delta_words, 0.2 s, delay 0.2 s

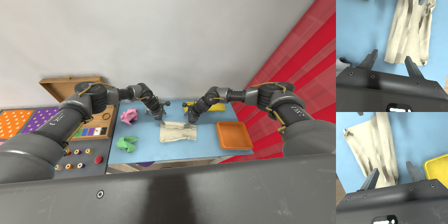R 127 711 393, -37 93 2, 8 1 100, 75. L -29 708 405, 37 93 -4, -8 -1 -100, 76. Base. Head -5 57. Camera 788, 0 84 54, 100 0 0

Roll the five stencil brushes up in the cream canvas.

R left 20 down 27 away 6 tipaway 0 L right 26 down 29 away 5 tipaway 0 B500500500 E501500
